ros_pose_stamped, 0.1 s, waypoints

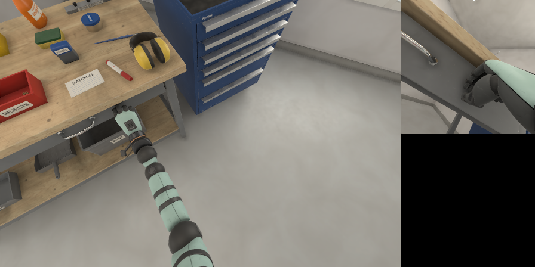R 660 261 572, 85 31 -44, 41 15 90, 10, tips 15 35 124, 22 60 125, 5 60 126, -11 40 66, -27 38 60. Base. Head -11 69. Camera 254 -11 1193, 35 -7 -93, -20 -98 0
pose: {position: {x: 0.6603, y: 0.2606, z: 0.5720}, orientation: {x: 0.486, y: 0.694, z: 0.435, w: 0.304}}
gripper: {position: 0.0097}
thumb: {thumb_x: 0.0151, thumb_y: 0.0352, thumb_z: 0.1244}
index: {index_x: 0.0216, index_y: 0.0600, index_z: 0.1250}
middle: {middle_x: 0.0050, middle_y: 0.0599, middle_z: 0.1255}
ring: {ring_x: -0.0113, ring_y: 0.0404, ring_z: 0.0662}
little: {little_x: -0.0271, little_y: 0.0379, little_z: 0.0596}
base: {forward: 0.0000, left: 0.0000, turn_left: 0.000}
head: {pan: -0.200, tilt: 1.201}

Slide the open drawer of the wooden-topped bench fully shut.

pose: {position: {x: 0.6775, y: 0.2678, z: 0.5733}, orientation: {x: 0.486, y: 0.695, z: 0.435, w: 0.303}}
gripper: {position: 0.0119}
thumb: {thumb_x: 0.0154, thumb_y: 0.0354, thumb_z: 0.1242}
index: {index_x: 0.0216, index_y: 0.0627, index_z: 0.1266}
middle: {middle_x: 0.0050, middle_y: 0.0590, middle_z: 0.1257}
ring: {ring_x: -0.0116, ring_y: 0.0408, ring_z: 0.0654}
little: {little_x: -0.0274, little_y: 0.0378, little_z: 0.0597}
base: {forward: -0.0001, left: -0.0002, turn_left: 0.000}
head: {pan: -0.193, tilt: 1.197}
